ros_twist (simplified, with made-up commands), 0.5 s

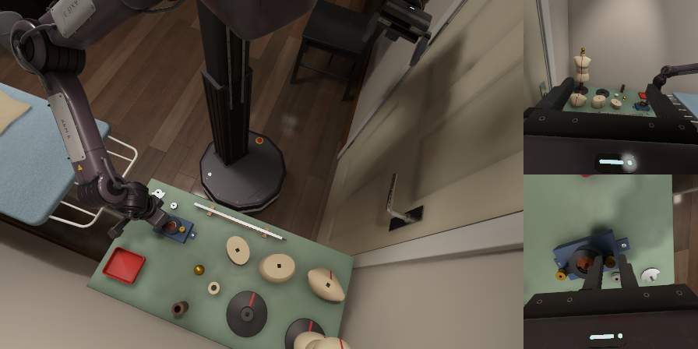R 188 -496 63, 0 1 -100, -95 -31 0, 23. L 325 149 484, 40 -91 -7, -91 -41 10, 110. Base. Camera 500 -417 886, -26 31 -92, 63 77 8

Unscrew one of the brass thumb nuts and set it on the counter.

right_twist: {linear: {x: -0.001, y: -0.001, z: 0.001}, angular: {x: 0.00, y: 0.01, z: -2.08}}
right_gripper: {position: 0.023}
left_twist: {linear: {x: 0.000, y: 0.000, z: 0.000}, angular: {x: 0.00, y: 0.00, z: 0.00}}
left_gripper: {position: 0.110}
cmd_vel: {linear: {x: 0.000, y: 0.000}, angular: {z: 0.000}}
